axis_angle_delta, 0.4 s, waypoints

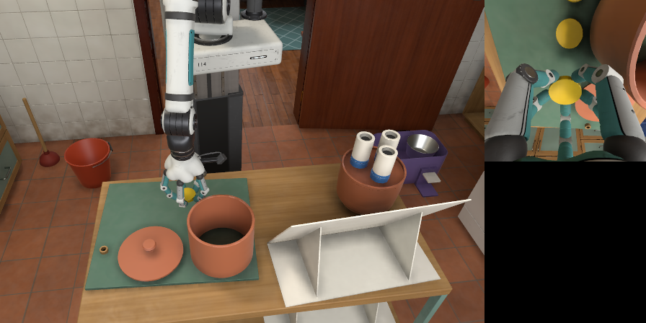R 496 -172 108, 0 0 -100, 50 -87 0, 44, tips 0 -29 147, 27 -9 146, 18 24 146, -18 25 146, -29 -10 146. Base. Camera 1265 -246 922, -71 21 -67, 28 96 1

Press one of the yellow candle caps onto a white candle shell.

position: 0.3 0.5 2.5; rotation: 0.42 0.91 -0.06 0.1; gripper: 2.9; thumb: 0.0 1.5 -0.7; index: -1.8 0.6 -0.8; middle: -1.2 -1.6 -0.8; ring: 1.2 -1.7 -0.9; little: 1.8 0.6 -0.8
base: 0.0 0.0 0.0
